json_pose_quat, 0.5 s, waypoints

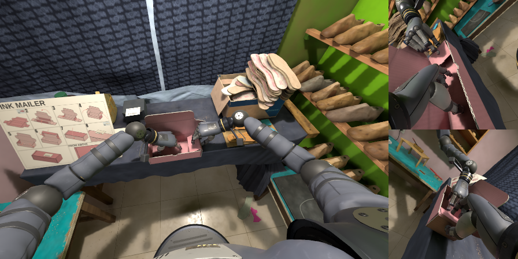R 508 -96 814, 8 43 -90, 1 90 43, 21, tips 15 19 124, 16 65 124, 6 43 70, -10 40 62, -21 39 56. L 519 36 765, 15 1 -99, -7 100 0, 60, tips 11 4 124, 14 -98 125, 6 -44 73, -10 -41 65, -21 -40 58. Base. Head -10 50. Camera 122 -14 1377, 64 -11 -76, -17 -98 0
{"right": {"position": [0.508, -0.096, 0.814], "rotation": [0.039, 0.013, 0.974, 0.221], "gripper": 0.021, "thumb": [0.015, 0.019, 0.124], "index": [0.016, 0.065, 0.124], "middle": [0.006, 0.043, 0.070], "ring": [-0.010, 0.040, 0.062], "little": [-0.021, 0.039, 0.056]}, "left": {"position": [0.519, 0.036, 0.765], "rotation": [0.075, -0.033, 0.997, 0.001], "gripper": 0.060, "thumb": [0.011, 0.004, 0.124], "index": [0.014, -0.098, 0.125], "middle": [0.006, -0.044, 0.073], "ring": [-0.010, -0.041, 0.065], "little": [-0.021, -0.040, 0.058]}, "base": [0.000, 0.000, 0.000], "head": [-0.176, 0.872]}

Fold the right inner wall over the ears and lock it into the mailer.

{"right": {"position": [0.510, -0.093, 0.801], "rotation": [0.040, 0.007, 0.996, 0.080], "gripper": 0.000, "thumb": [0.016, 0.030, 0.123], "index": [0.017, 0.056, 0.123], "middle": [0.006, 0.044, 0.065], "ring": [-0.010, 0.042, 0.058], "little": [-0.021, 0.041, 0.053]}, "left": {"position": [0.519, 0.040, 0.750], "rotation": [0.068, -0.033, 0.997, 0.002], "gripper": 0.059, "thumb": [0.015, 0.004, 0.124], "index": [0.014, -0.097, 0.125]}}
